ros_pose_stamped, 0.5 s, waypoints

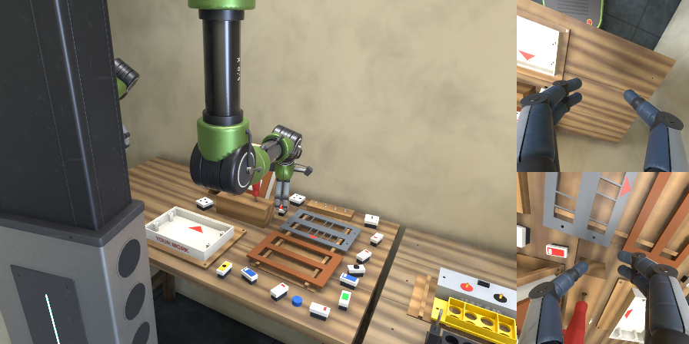R 471 -261 109, 0 0 -100, -99 -14 0, 42, tips 0 -30 146, 12 29 147, -12 29 147. L 370 269 252, 0 0 -100, 0 100 0, 59, tips 0 39 146, 12 -38 147, -12 -38 147. Base. Camera -550 -449 676, 88 23 -41, 27 -96 3
right_pose: {position: {x: 0.4707, y: -0.2610, z: 0.1085}, orientation: {x: 0.755, y: -0.656, z: -0.001, w: 0.000}}
right_gripper: {position: 0.0416}
right_thumb: {thumb_x: 0.0000, thumb_y: -0.0299, thumb_z: 0.1456}
right_index: {index_x: 0.0115, index_y: 0.0288, index_z: 0.1467}
right_middle: {middle_x: -0.0115, middle_y: 0.0288, middle_z: 0.1467}
left_pose: {position: {x: 0.3697, y: 0.2685, z: 0.2520}, orientation: {x: -0.001, y: 1.000, z: 0.001, w: 0.002}}
left_gripper: {position: 0.0595}
left_thumb: {thumb_x: 0.0000, thumb_y: 0.0389, thumb_z: 0.1457}
left_index: {index_x: 0.0115, index_y: -0.0377, index_z: 0.1468}
left_middle: {middle_x: -0.0115, middle_y: -0.0377, middle_z: 0.1468}
base: {forward: 0.0000, left: 0.0000, turn_left: 0.000}

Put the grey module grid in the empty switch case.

right_pose: {position: {x: 0.4770, y: -0.2613, z: 0.1045}, orientation: {x: 0.757, y: -0.654, z: -0.003, w: 0.001}}
right_gripper: {position: 0.0427}
right_thumb: {thumb_x: 0.0000, thumb_y: -0.0302, thumb_z: 0.1457}
right_index: {index_x: 0.0115, index_y: 0.0293, index_z: 0.1472}
right_middle: {middle_x: -0.0115, middle_y: 0.0293, middle_z: 0.1472}
left_pose: {position: {x: 0.3779, y: 0.2688, z: 0.2500}, orientation: {x: -0.004, y: 1.000, z: 0.001, w: -0.001}}
left_gripper: {position: 0.0601}
left_thumb: {thumb_x: 0.0000, thumb_y: 0.0389, thumb_z: 0.1461}
left_index: {index_x: 0.0115, index_y: -0.0381, index_z: 0.1469}
left_middle: {middle_x: -0.0115, middle_y: -0.0381, middle_z: 0.1469}
base: {forward: 0.0842, left: -0.0147, turn_left: -0.203}
